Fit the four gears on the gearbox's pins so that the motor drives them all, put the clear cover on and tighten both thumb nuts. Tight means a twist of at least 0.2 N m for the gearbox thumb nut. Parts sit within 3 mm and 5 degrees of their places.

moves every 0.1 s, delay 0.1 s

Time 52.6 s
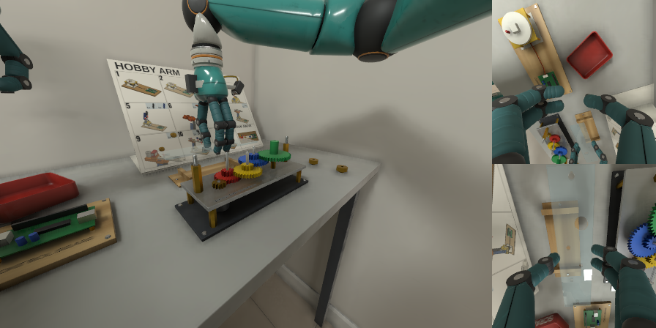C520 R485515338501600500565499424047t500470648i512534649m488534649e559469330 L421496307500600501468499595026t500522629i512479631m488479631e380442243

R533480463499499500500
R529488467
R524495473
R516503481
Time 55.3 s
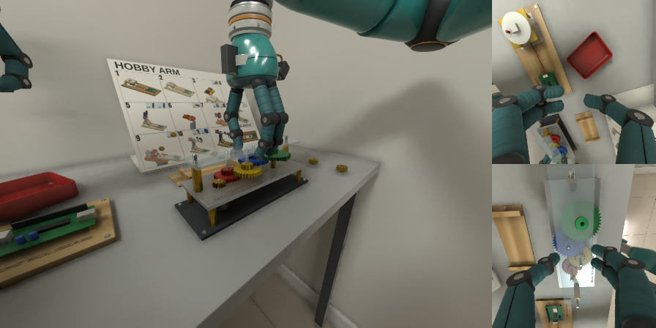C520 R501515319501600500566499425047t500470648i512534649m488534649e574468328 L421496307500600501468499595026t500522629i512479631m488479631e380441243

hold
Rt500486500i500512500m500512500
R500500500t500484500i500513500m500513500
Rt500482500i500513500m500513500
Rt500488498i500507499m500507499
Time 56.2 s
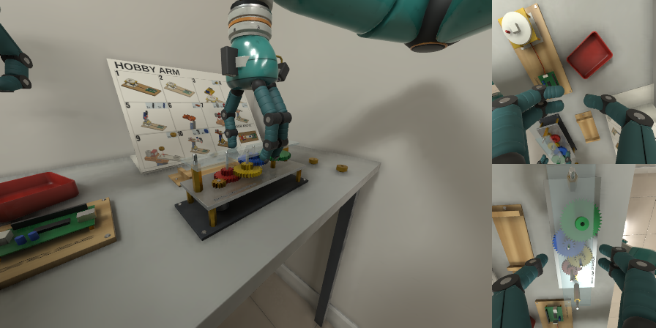C520 R501515319501600500566499425075t500453646i512545647m488545647e574468328 L421496307500600501468499595026t500522629i512479631m488479631e380441243

hold
R500492500t500506494i500492490m500492490
R501484501t500510489i500489485m500489485
R508477507500502499500t500510487i500489485m500489485
R517475515500504499500t500511488i500490491m500490491
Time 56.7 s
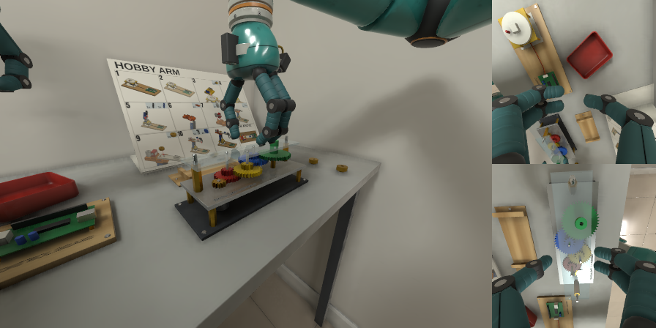C520 R503509320501600500565499424053t500463637i512533634m488533634e575465328 L421496307500600501468499595026t500522629i512479631m488479631e380441243

R529485526500510500500t500508493i500496497m500497497e531484489
R540498535500516500500i500496499m500496499e540490484
R544508538500521500500t500503499i500496500m500496500e540496482
R544514538501523500500t500498504i500498500m500498500e537497481
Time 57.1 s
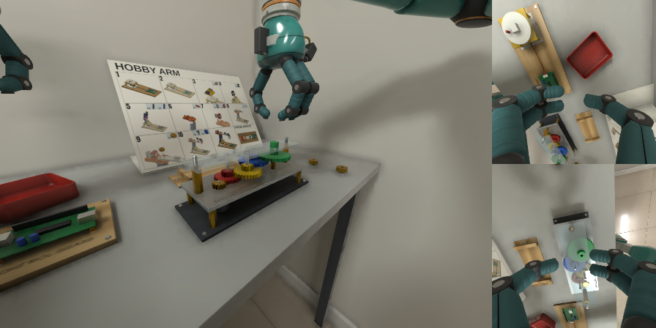C520 R519507334501600499547499412039t500471629i512527631m488527631e590461321 L421497307500600501468499595026t500522629i512479631m488479631e380442243

R544518538501524500500t500501502i500494499m500494499
R543521537501524500500t500503499i500499500m500499500
R540524534501522500500t500504498
R535525530500519500500
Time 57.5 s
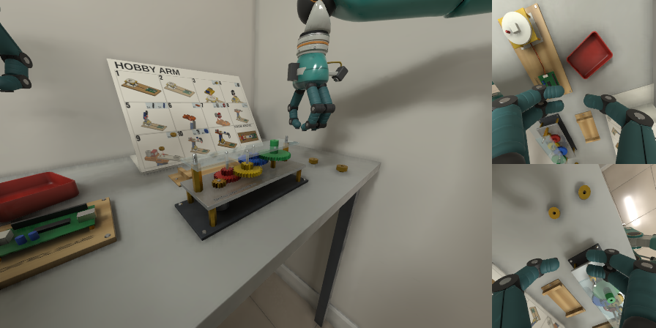C520 R535514348500600500517500401035t500472630i512524630m488524630e600460316 L421496307500600501468499595026t500522629i512479631m488479631e380441243

R528525524500513499500
R521523518501507499500
R512519510501503500500
R506514504
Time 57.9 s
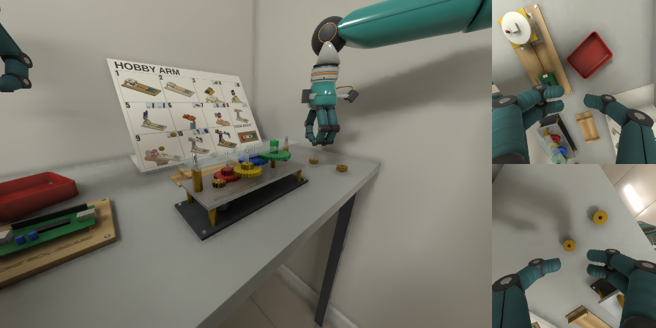C520 R546524358501600499500499400034t500474630i512525630m488525630e604462313 L421496307500600501468499595026t500522629i512479631m488479631e380441243

R502508501
hold
R499500500
R499500500500501500500
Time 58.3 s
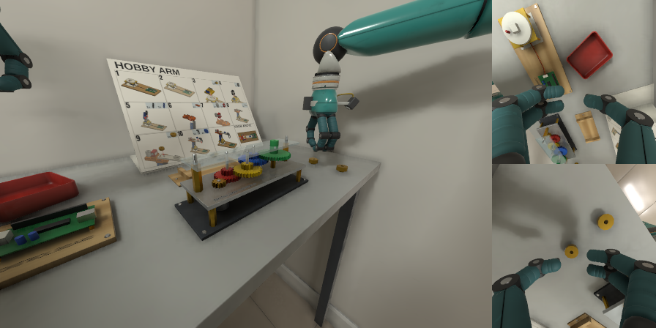C520 R547527359500600500499500400034t500474630i512525630m488525630e605463312 L421496307500600501468499595026t500522629i512479631m488479631e380441243

hold
hold
R500505501500498500500
R500510502500496500500
